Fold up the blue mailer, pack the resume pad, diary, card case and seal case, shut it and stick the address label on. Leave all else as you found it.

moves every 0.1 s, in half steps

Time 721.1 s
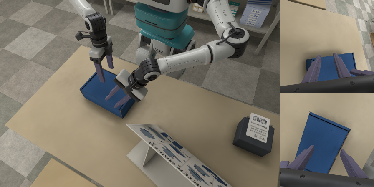C556 R442676393497599487527513595087e403599464 L451675354436577498430442542040e567616376

R461494501494464500460 L604490499506476507500
R463494500494464502460 L604490499504474505500
R461494503494464502460 L606492498504474505500
R461492501494464500460 L603492497504476505500
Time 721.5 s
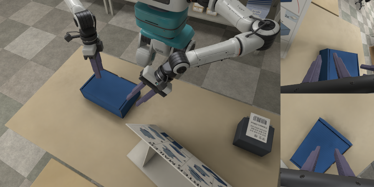C556 R433674393501598482499518598047e397601471 L475673353433574487426438526038e591614383

R461494501494464500460 L603494497506476505500
R461494501494464502472 L603496497506474505500
R461494503494464502500 L603496497504474505500
R461494503494464502500 L604496499504476507500
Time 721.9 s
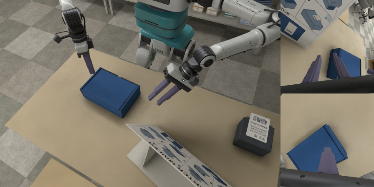C556 R423673394507597478469523592000e392603478 L500672353434571475426433507038e612615396

R461494503494464500500 L604498499504476507500
R461492501494464500500 L603500497504474505500
R459494502494464502500 L601500497504474505500e555508588
R461494501494462502500e492504517 L601500497504476505500e548514594
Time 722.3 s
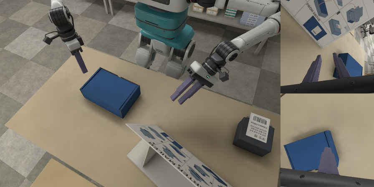C556 R416671394513596477448527581000e389606483 L521671352436568465429430493038e627616415

R461492501494462502500e493506512 L603500497504476505500
R461490501494464502500e493510512 L603502497504474505500
R461496503494464500500e495508510 L603506497506474505500
R461496501494464500500 L603504497504474505500
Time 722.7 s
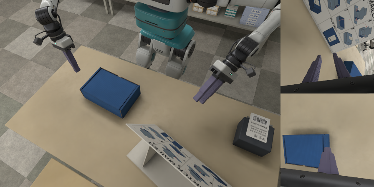C556 R406670395520595476425530559000e387607485 L546672351441567454436427476038e635617436

R463494502494466502500 L603504495504474505500
R480496502496480501500 L603504495504476507500e508508577
R494500500 L603506497504476507500e502516570
L603508497504474505500e500510565
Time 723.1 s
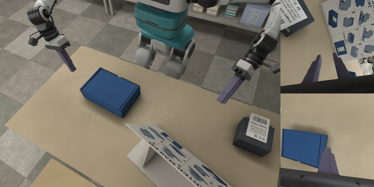C556 R402669395523595477418531548000e387608486 L567673351447565446445425464038e637620454

L603508497504474505500e497510559
L603508497504474505500e494514552
L603510497504474505500
L604512499504474505500
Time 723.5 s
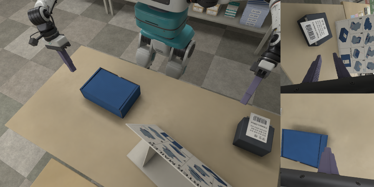C556 R402669395522595477418531548000e387608486 L592675350457564437458424451038e636622465

L603510497504474505500
L603512497504474505500
L595512497504476505500
L560508499501484504500
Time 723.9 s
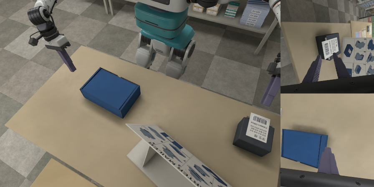C556 R402669395522595477418531548000e387608486 L614677349466564431471423442038e635624470

hold
hold
hold
hold
hold
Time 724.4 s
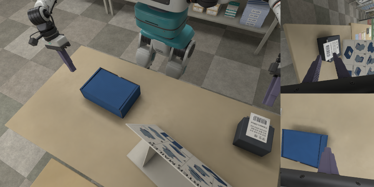C556 R402669395522595477418531548000e387608486 L614677349466564431472423442038e634624471

L486526467e506512463
L472550439500502500500e509518433
R499500498 L474546445e507510440
L487526468499500498462e503502462
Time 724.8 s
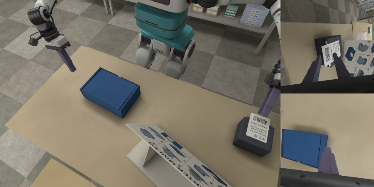C556 R402669395522595477418531549000e387608486 L610684341465564431472423443038e636626460

L494504487e501498483
L496490493
L497490497500500500500
hold
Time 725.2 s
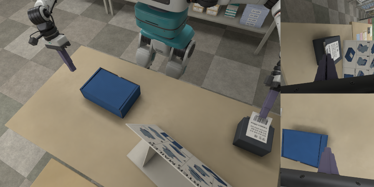C556 R402669395522595477418531548000e387608486 L609684338466564431472423443000e636626458

hold
hold
L496498495
L495484491
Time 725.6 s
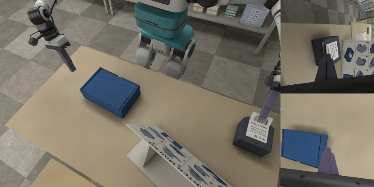C556 R402669395522595477418531548000e387608486 L609683338466564431472423443000e636625458

L491462484
L489452482
L491446482
L490444480e501488483
